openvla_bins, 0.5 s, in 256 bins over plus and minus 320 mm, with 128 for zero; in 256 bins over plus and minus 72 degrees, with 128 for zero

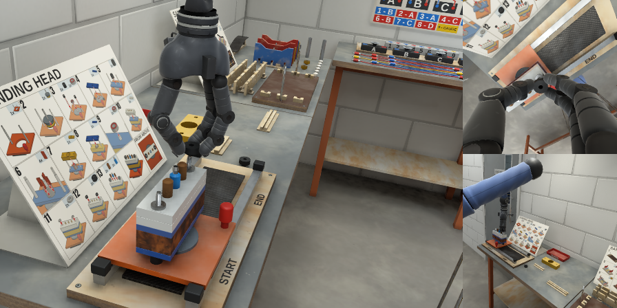R -68 -20 736, -10 89 44, 84 -16 52, 16, tips 0 -21 176, 15 16 177, -15 20 178. Base. Camera 521, 10 -89 -44

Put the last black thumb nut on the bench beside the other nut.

136 109 139 127 137 133 2 128 128 128 128 128 128 128 128 128 128 128 128
